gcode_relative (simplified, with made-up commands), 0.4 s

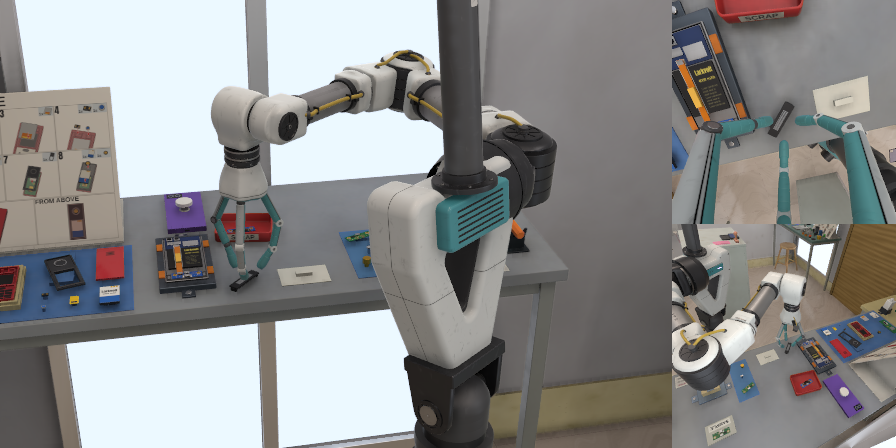R 463 9 38, 1 0 -100, -98 -18 -1, 39, tips 0 -26 200, 22 13 199, -22 13 199. Base. Camera -672 978 901, 61 -64 -46, -72 -69 0

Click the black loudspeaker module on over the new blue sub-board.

G91 G1 X-0.8 Y-1.3 Z-16.9 A0.4 B0.4 C0.7 S39.1
